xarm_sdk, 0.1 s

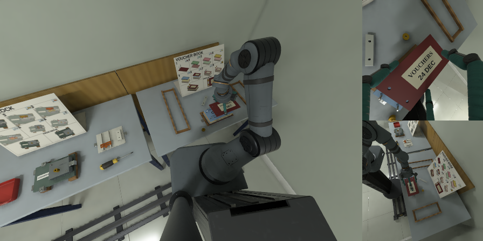R 463 -217 102, 12 -42 -90, 27 -86 44, 127. Base. Camera 4 161 807, 47 -6 -88, -13 -99 0
arm.set_servo_cartesian([462.8, -216.6, 102.3, 154.2, 0.7, 16.9])
arm.set_gripper_position(845)
base.move(0.0, 0.0, 0.0)

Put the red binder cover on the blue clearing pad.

arm.set_servo_cartesian([460.4, -211.2, 102.4, 154.2, 0.7, 16.8])
arm.set_gripper_position(770)
